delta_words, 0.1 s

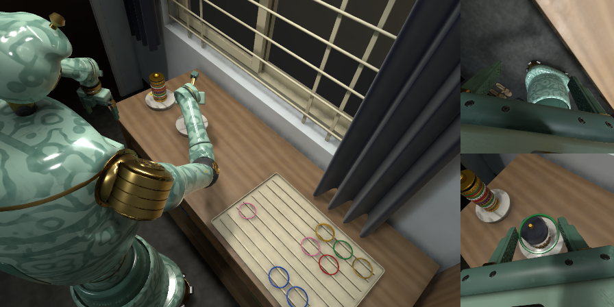R -119 792 915, -1 68 73, 100 -1 2, 67. L -471 814 834, 0 100 1, 97 0 -26, 110. Base. Camera 980, 4 78 62, 100 -5 0

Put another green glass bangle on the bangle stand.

R left 13 down 2 away 20 ccw 4 close 3 L right 0 tipaway 0
